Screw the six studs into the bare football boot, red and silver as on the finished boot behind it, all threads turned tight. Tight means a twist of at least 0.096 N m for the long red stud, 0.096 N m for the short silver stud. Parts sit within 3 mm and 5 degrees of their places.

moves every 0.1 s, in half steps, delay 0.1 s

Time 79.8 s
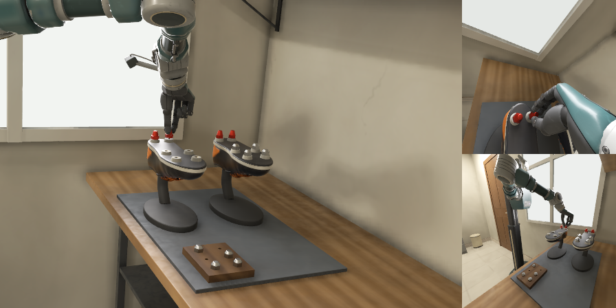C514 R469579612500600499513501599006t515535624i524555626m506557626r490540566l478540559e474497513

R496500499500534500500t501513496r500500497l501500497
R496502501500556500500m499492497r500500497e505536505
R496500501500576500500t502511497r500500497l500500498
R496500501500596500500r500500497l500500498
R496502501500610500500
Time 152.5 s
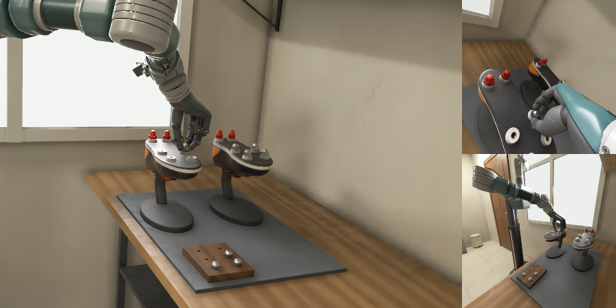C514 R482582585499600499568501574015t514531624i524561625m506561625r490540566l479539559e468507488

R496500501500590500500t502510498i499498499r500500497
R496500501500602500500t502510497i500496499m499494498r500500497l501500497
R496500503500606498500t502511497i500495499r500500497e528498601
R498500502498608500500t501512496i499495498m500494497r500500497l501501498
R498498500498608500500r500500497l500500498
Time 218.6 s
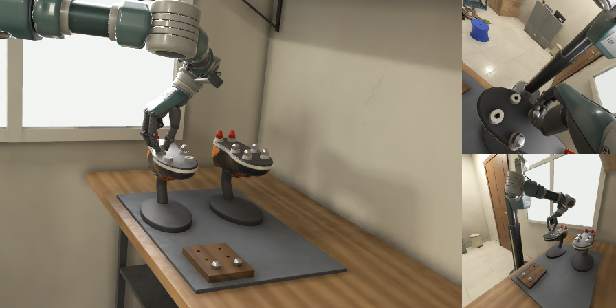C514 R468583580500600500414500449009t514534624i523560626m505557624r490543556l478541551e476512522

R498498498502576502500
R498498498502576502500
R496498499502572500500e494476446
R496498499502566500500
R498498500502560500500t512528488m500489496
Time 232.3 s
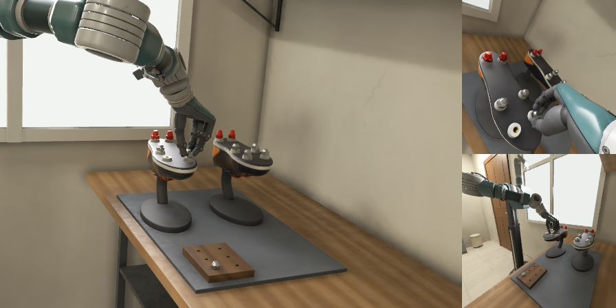C514 R485582570500600499563500578012t514532624i524560625m506558625r490543558l479541552e459511473

Rr500500498
R496502501500502500500t501509498
R496502501500514500500
R496502499500528500500
R496502499500548500500
R496502501498568502500
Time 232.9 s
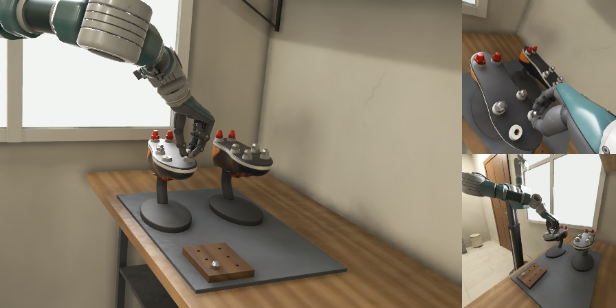C514 R485582570500600500573500568012t514532624i524560625m506559625r490543556l478541551e459511474

R496502501498588502500
R496502501500602500500
R496502501500610498500
R496502499498612500500
R496502499498610500500
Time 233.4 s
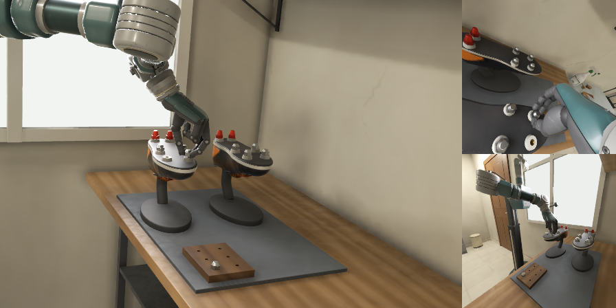C514 R485582570499600501600501491012t514532624i524560625m506559625r490543556l478541551e469511491

R496502499498610500500
R496502499498610500500t503509498l500501499
R496502499498610502500
R496502499498610502500
R498502498498612500500
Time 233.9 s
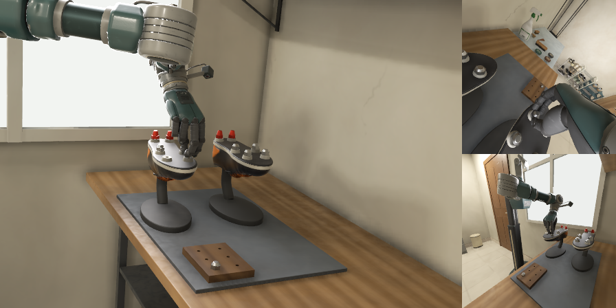C514 R485582570499600501548501412012t515532625i524560625m506559625r490543556l478542551e475515512

R498502498498612500500
R498502498500610500500
R496502499500610500500
R496502499500610502500
R498502498500610502500
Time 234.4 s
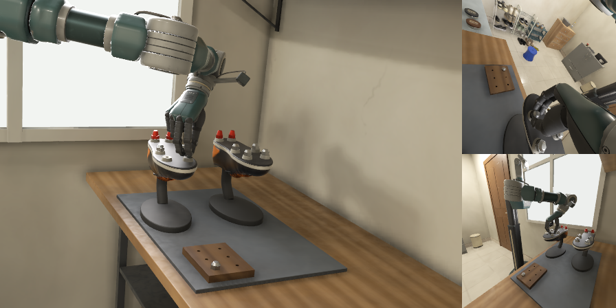C514 R485582571501600501453501412012t515532625i524560625m506558625r490543556l478542551e475520519

R496502499500610500500
R495502497500612500500e500450459
R495502497502612502500e501418453
R497500496502614500500
R497500496502612502500
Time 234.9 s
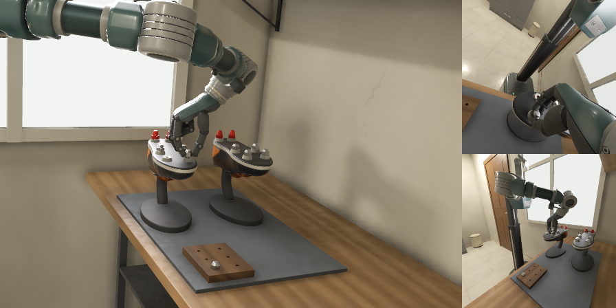C514 R485582571501600500400501490012t515532625i524559625m506558625r490543556l478542551e475513510

R497500496502610502500
R498500498500610502500
R496500499500612502500
R495500497502608500500
R495498497502596500500
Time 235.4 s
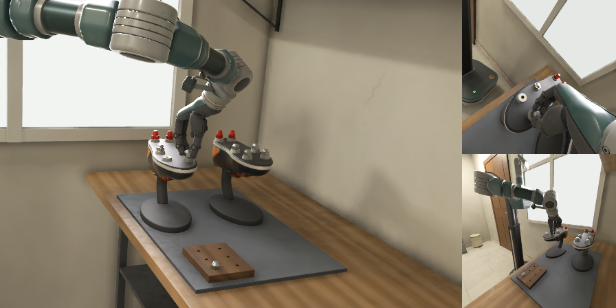C514 R486582571501600499437501578012t514532625i524560625m506558625r490543556l478542551e468512488

R496498499502580500500
R496498499502558502500t504508498i499495499
R494498501502536500500
R494500501500518500500
hold
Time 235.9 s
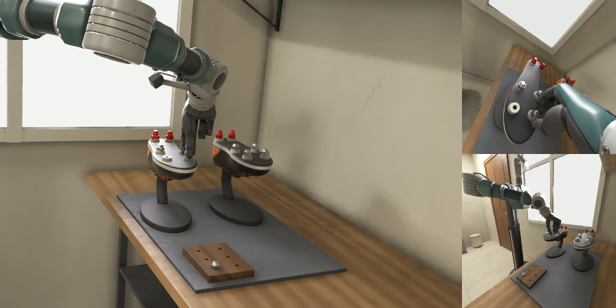C514 R486582570501600499486501599012t515533625i524560625m506558625r490543556l478542551e461512476

hold
R494498499500498500500t502507498i499496498m500498499
R496500499500492500500t501502500i500499500m500499500
R496500499500480500500t500499500i500501500m500501500
R496500499500466500500i500501500m500501500
R496500499500442500500t500498500i500502500m500502500
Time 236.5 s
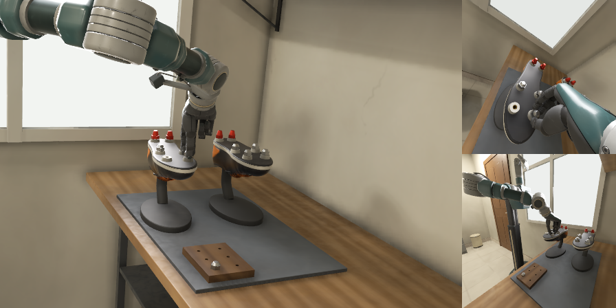C514 R486582570501600499481501598013t515532625i524561626m506559625r490543556l478542551e461512476

R496500499500420500500t500497500i500502500m500503500e533496555
R496500501498402500500t500494500i500505500m500507500r500499502l500499501
R496498501500390498500t500496500m500508500r500497503l501497503
R494498501500386500500m501506500r500498506l501497506
R496498501500384500500m501502500r500499504l500499504e533498598
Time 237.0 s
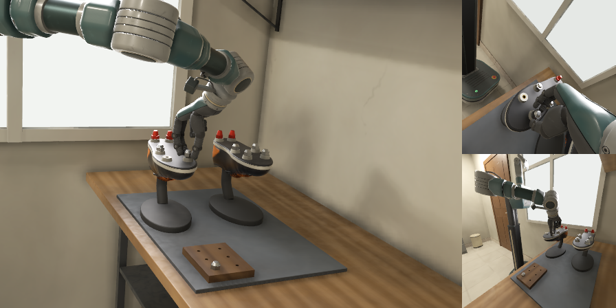C514 R485582570501600500420501560025t515527625i524566626m506566625r490541558l478541552e469512491

R498498500500384498500m500499500r500500503l500500502
R500496500500384498500r500500502l500500502
R498498500498386498500m500499500r500500502
R498500500498386498500r500500502
R498498498500384498500r500500502l501500502e504488552
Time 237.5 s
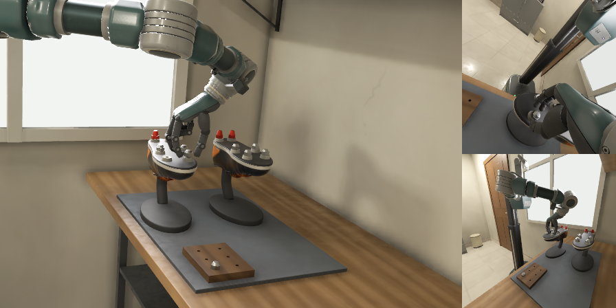C514 R485582570500600501408500461027t515526625i524567626m506567625r490540563l478539557e475512513

R498498500500384498500r500500502e501472538
R498498500499384496500e500462531
R498498500500386498500l500500501
R498498500500386500500
R498498500500386500500
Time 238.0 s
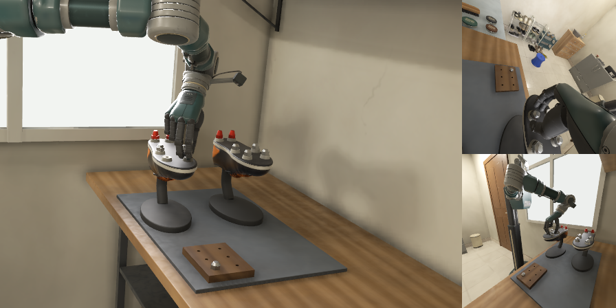C514 R485582570499600501487501401026t515526625i524568626m506567625r490540565l479539559e476505522

R498500498500386498500e497482464
R496498501500386498500
R496498501500386500500
R496498501500386500500
R498500498500386500500e477514392
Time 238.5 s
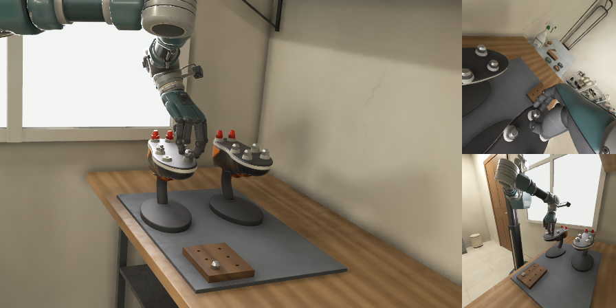C514 R485582570499600500579501438026t515526625i524568626m506567625r490540566l479539560e475501511

R496500501500386500500e467536380
R496498501502386498500
R498498498502388498500
R498496500502398500500
R500498500502414500500
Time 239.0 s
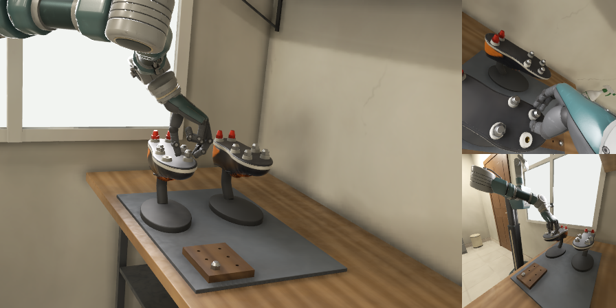C514 R485582570499600498593501536026t515526625i524568626m506567625r490540566l479539560e465508483

R502498500504438499500
R502498500502460500500
R500498500502480500500
R498498500502492500500
hold
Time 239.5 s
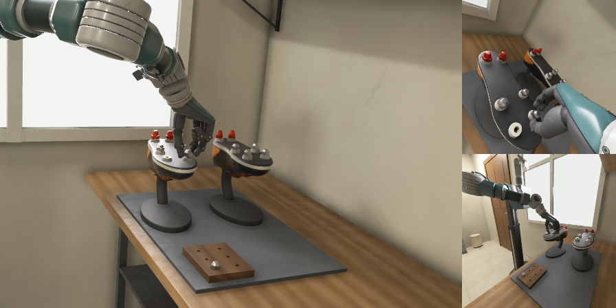C514 R485582570500600499563500577026t515526625i524568626m506567625r490540566l479539560e459510473

hold
hold
hold
Rt500507500i500494500m500495500
hold
R498500500498502500500t500507500i499494500m500495500
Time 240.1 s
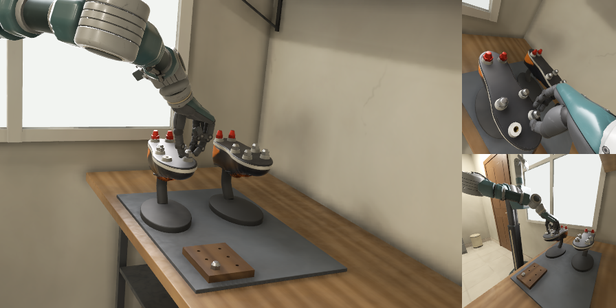C514 R485582570500600500563500578021t515529625i524565626m506565625r490540566l479539560e459510473

Rt500506499i499494499m500495500
R498498500500504500500t500501499i500494499m500495500
R496498501500510500500t500503499i500498500m500499500
R496500501500520500500t501508498i499497499m500499499l500500499
R496500501500532500500t501514496i499495498m500497498r500500497l500500497
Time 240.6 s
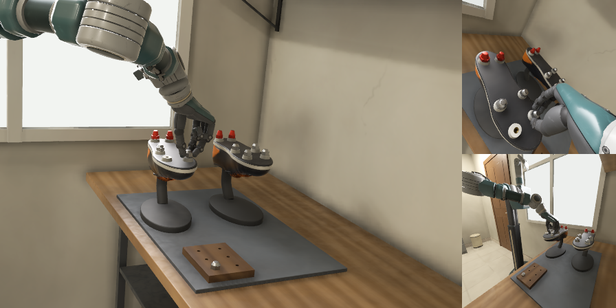C514 R485582570500600499567501574014t515531625i524560626m506561626r490540566l479539560e459510473

R496500501500552500500t502517495i499493497m500495497l501500497
R498500500500572500500t503515496r500500497
R498498502500590500500i498493498m499494498r500500497l501501498
R498498502498602500500l501501498
R498500500498606500500r500500497l500500498
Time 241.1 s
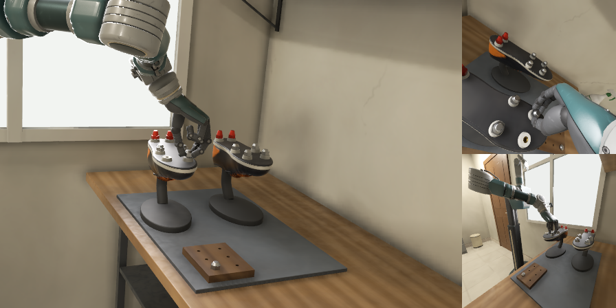C514 R485582570499600500597501523012t514533625i524560625m506560625r491540561l479540556e465509483

R498500500498608498500m500495498r500500497l500500498
R498500500498608500500e529498598
R498500500498608500500m500496498r499501498l500501498
R498498498500610500500
R498500498498610500500
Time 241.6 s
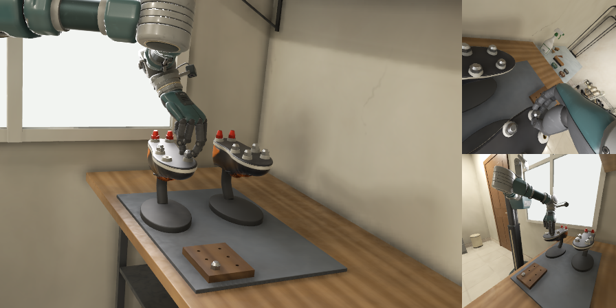C514 R485582571499600501574501433012t514533625i524560626m506560625r490540558l479540553e474508508

R498500498498608502500r500501499l500501499
R498500498500608502500
R497500496500608500500
R497498496500608500500t504515495r500501499
R497500496500608502500
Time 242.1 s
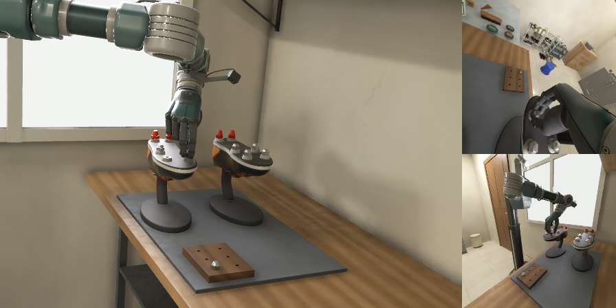C514 R485582571500600501486501401012t514533625i524560626m506560625r490541557l478542552e476513519

R497500496500610502500
R497498496500610502500
R497498496502608500500e501454473
R495498497502608500500
R495498497502610500500
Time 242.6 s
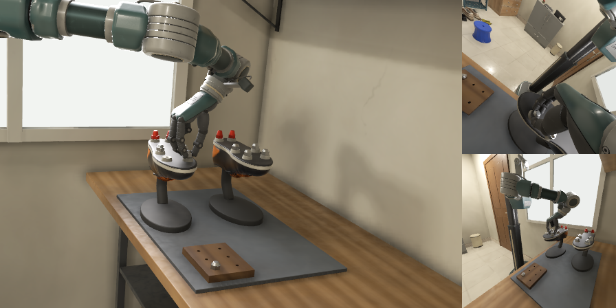C514 R486582571501600500411501455012t514533625i524560626m506560625r490542556l478542551e476513516

R497500496502610502500e488500427
R497498496502608502500
R496498499502608500500
R496498499502608500500
R496498499502608500500
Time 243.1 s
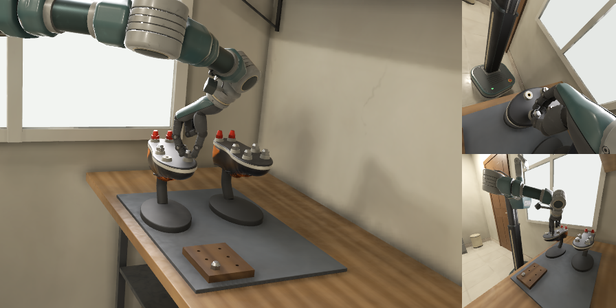C514 R486582570501600499413501549012t514533625i524560626m506560625r490542556l478542551e472511497

R496498499502606500500
R496498499504594499500
R496496501504578499500
R496496501502556500500
R496496501502536500500
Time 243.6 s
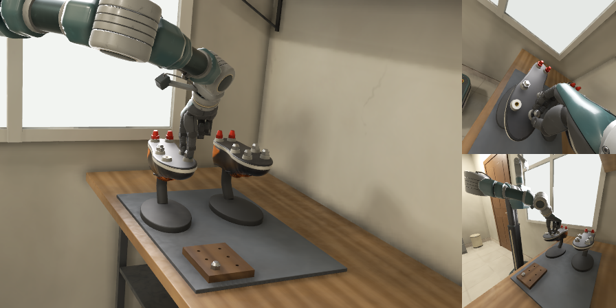C514 R485582570500600499476501597012t514534624i524560626m506560625r490542556l478542551e462511478

R496496501502520500500
hold
hold
hold
R496498501500496498500t502507498i499496499m500498499
R496498501500492498500t499500500i500500501m500500501
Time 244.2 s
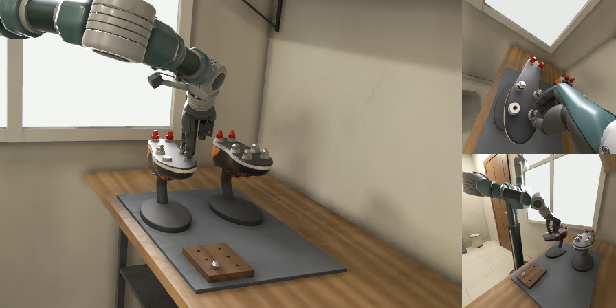C514 R485582570500600499488501599012t514533624i524560626m506560625r490542556l478542551e460511475

R496498501500480500500t500499500i500501500m500501500
R498498500500466500500t500499500i500502500m500502500
R498500500500442500500t500498499i500502499m500503499
R498500500500420498500t500498500i500503500m500503500
R496500501500402500500t500495500i500505499m500506500r500500503l500499501
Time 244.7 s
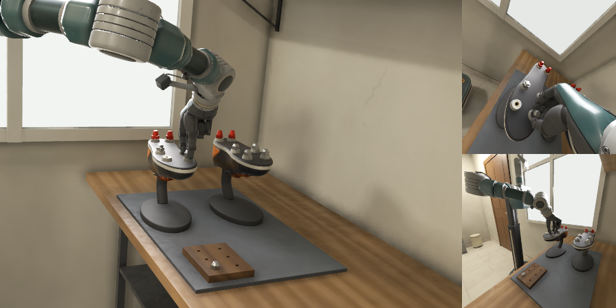C514 R485582570501600500463501593016t514531624i524563626m506562625r490542556l478542551e463511479

R496498501500390500500t501496500r500499504l501497503e544492589
R496498501500386500500i500502500m500502500r500497505l501498505
R498496500500384498500r500499505
R498500498498384498500r500500504l500500502
R498498498498384498500r500501503l500500502e519494588
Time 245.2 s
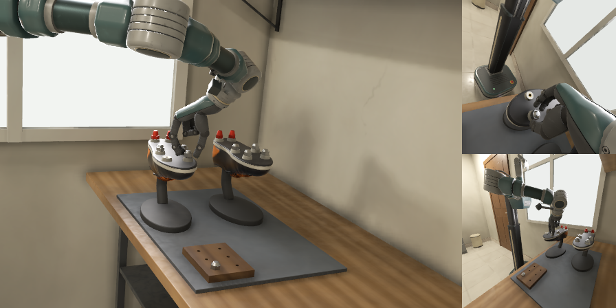C514 R485582571500600501402500522026t515527624i524567626m506567625r490540562l479539556e473511501

R498500498498386498500r500500502
R498498498500386498500r500500502l500500502
R498500498500384498500l500500502e504488552
R498498500500384498500
R498498500499384496500
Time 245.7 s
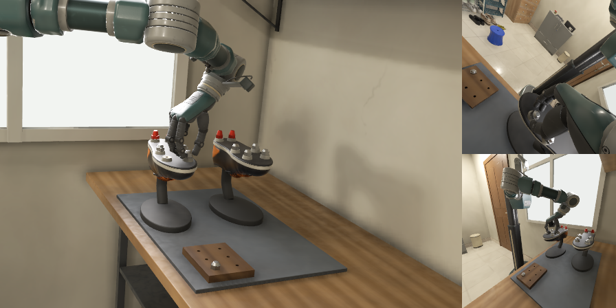C514 R485582570499600502431501427025t515527624i524567626m506567625r490541566l478539559e476509519

R498500500500386498500
R498498500498386498500e499482494
R498498500498386498500
R498498500500386498500
R496498501500386500500e494482448
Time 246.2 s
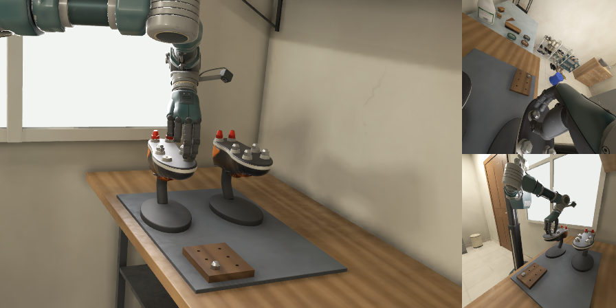C514 R485582570499600500528500404025t515527624i524567626m506567625r490541566l478539559e476504520

R496498499500386500500
R496498501500386500500
R496500501500386500500e478516394
R496500501500386500500
R498500498502386500500e453536375
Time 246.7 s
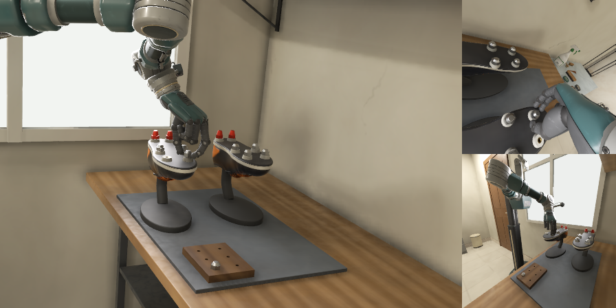C514 R485582570499600500597501475025t515527624i524567626m506567625r490541566l478539559e472503501

R498498498502388498500
R500498498502398498500
R500498500502414500500
R502498502502438500500
R502496502502458500500
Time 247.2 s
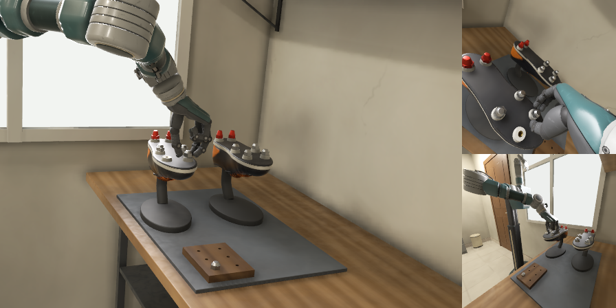C514 R485582570500600498577501564025t515527624i524567626m506567625r490541566l478539559e461509476

R500498500502480500500
R498498498502494500500
hold
hold
R496500501t500502500i500496499m500498500
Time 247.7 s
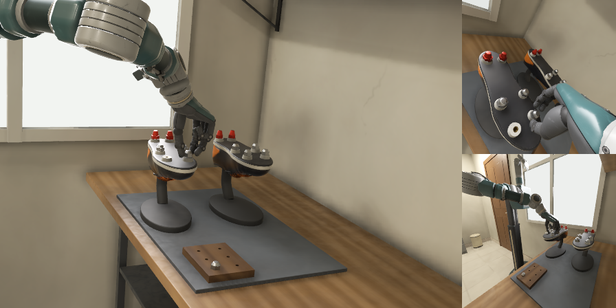C514 R485582570500600499563500578025t515527624i524567626m506567625r490541566l478539559e459510473

Rt500504500i500494499m500496500
Rt500504500i500494500m500496500
R496500499500502500500t500504500i500496500m500496500
R496500499500506500500t500504500i500498500m500496500
R498500498500510500500t500504500i500501500m500496500
